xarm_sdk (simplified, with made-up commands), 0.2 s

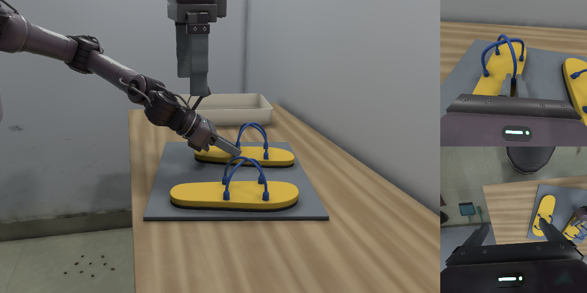R 461 -219 1122, 0 0 -100, 0 100 0, 110. L 625 131 868, 84 -9 -54, -10 -99 0, 10. Base. Camera 381 -739 1221, 21 91 -35, 97 -22 1
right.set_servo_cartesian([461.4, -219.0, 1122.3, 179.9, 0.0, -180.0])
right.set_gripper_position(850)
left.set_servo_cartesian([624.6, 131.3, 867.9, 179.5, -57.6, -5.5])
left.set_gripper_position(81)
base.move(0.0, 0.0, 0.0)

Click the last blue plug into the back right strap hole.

right.set_servo_cartesian([462.1, -219.0, 1122.0, 180.0, -0.1, -180.0])
left.set_servo_cartesian([621.1, 131.5, 849.8, 180.1, -56.2, -6.3])
left.set_gripper_position(0)
base.move(-0.1, -0.1, 0.0)
